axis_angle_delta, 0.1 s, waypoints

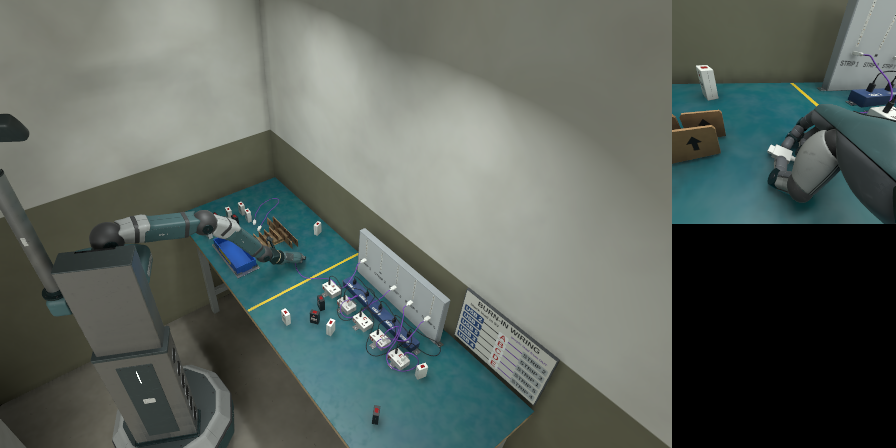R 350 -674 -2, 53 -19 -83, -25 -97 6, 4, tips 17 33 106, 18 60 108, 6 45 66. Base. Camera -1291 -543 1617, 75 -15 -65, -18 -98 1

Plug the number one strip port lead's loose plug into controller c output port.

position: 0.3 -0.4 -0.2; rotation: -0.13 -0.82 -0.55 9.1; gripper: 0.0; thumb: 0.0 0.2 -0.1; index: 0.1 -0.5 -0.3; middle: 0.0 0.0 0.0
base: 0.0 0.0 0.0
